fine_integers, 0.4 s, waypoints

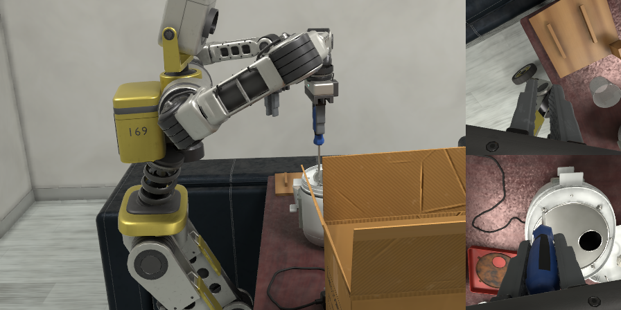R 365 -65 326, -2 0 -100, -6 100 1, 24. L 290 390 243, -1 0 -100, 69 -73 0, 15. Base. Camera 128 -1618 817, 1 94 -33, 100 -4 -7
36481,-6496,32597,866,-31188,-71,2393,29044,39038,24313,-29172,-11624,109,1451,0,0,0

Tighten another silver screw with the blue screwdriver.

36515,-6671,32576,14698,-27562,-366,0,29031,39051,24291,-29170,-11627,111,1451,-3,0,-1
